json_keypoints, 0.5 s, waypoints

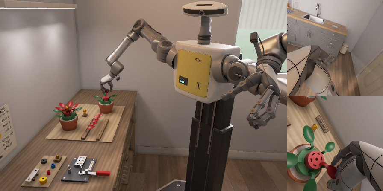R 212 -768 169, -25 -26 -93, 85 -52 -9, 23, tips 14 24 135, 25 80 137, 6 48 125, -12 70 132. L 457 450 548, 68 -37 -63, -37 -92 13, 104, tips 9 10 133, 25 -112 135, 6 -113 135, -11 -113 131. Base. Camera 986 729 785, -56 -74 -37, -80 60 2
{"right": {"points": [242.8, -737.6, 281.4, 193.8, -757.0, 171.4, 230.8, -779.5, 167.5], "thumb": [14.2, 24.4, 134.8], "index": [25.0, 79.7, 136.5], "middle": [5.8, 48.4, 125.4], "ring": [-11.6, 69.5, 131.8]}, "left": {"points": [374.9, 494.4, 623.6, 433.5, 393.5, 555.6, 479.8, 507.1, 539.4], "thumb": [8.8, 9.9, 133.1], "index": [24.9, -112.5, 134.8], "middle": [6.5, -112.5, 135.3], "ring": [-11.4, -113.3, 131.3]}, "base": [0.0, 0.0, 0.000]}

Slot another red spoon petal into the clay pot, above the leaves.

{"right": {"points": [248.0, -732.7, 300.6, 199.4, -751.6, 190.6, 234.4, -773.8, 186.8], "thumb": [14.5, 24.7, 134.5], "index": [25.0, 77.7, 135.5], "middle": [6.1, 48.1, 125.2], "ring": [-11.5, 69.6, 131.8]}, "left": {"points": [374.9, 494.3, 623.5, 433.6, 393.4, 555.7, 479.8, 507.0, 539.4]}, "base": [-0.1, 0.1, 0.000]}
